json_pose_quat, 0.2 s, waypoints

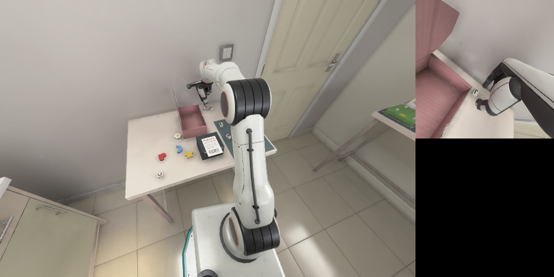R 811 26 80, 0 -13 -99, 98 18 -2, 23, tips 21 35 176, 21 98 178, 9 62 106, -14 57 94, -31 55 85. Base. Camera 19 143 633, 64 -12 -76, -18 -98 0
{"arm": {"position": [0.811, 0.026, 0.080], "rotation": [0.043, 0.639, 0.767, -0.050], "gripper": 0.023, "thumb": [0.021, 0.035, 0.176], "index": [0.021, 0.098, 0.178], "middle": [0.009, 0.062, 0.106], "ring": [-0.014, 0.057, 0.094], "little": [-0.031, 0.055, 0.085]}, "base": [0.000, 0.000, 0.000]}

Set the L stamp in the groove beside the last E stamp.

{"arm": {"position": [0.816, 0.027, 0.073], "rotation": [0.047, 0.639, 0.766, -0.047], "gripper": 0.024, "thumb": [0.022, 0.035, 0.176], "index": [0.021, 0.099, 0.178], "middle": [0.009, 0.062, 0.105], "little": [-0.030, 0.055, 0.085]}, "base": [0.000, 0.001, 0.000]}
